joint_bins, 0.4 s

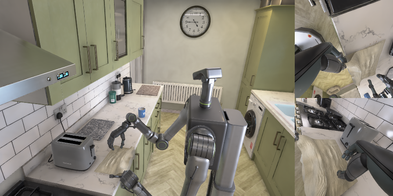R joints 30 -1 107 31 -97 -15, 632 -61 972, -1 21 -98, 73 67 14, 50, tips 18 22 148, 25 90 149, 5 90 149, -15 90 144, -33 93 130. L joints 5 12 126 52 -98 133, 504 135 941, 34 -93 -14, -4 -16 99, 0, tips 16 -58 146, 26 -63 150, 3 -56 148, -15 -57 145, -33 -60 130. Torso joints 795. Camera 172 999 1828, 20 -91 -37, -97 -22 2

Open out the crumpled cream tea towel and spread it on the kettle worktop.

126 117 118 102 132 162 112 128 128 128 128 128 128 128 128 128 128 128 128 128 128 128 128 128 128 128 128 128 0 128 128 128 128 128 128 128 128 128 128 128 128 128 128 128 128
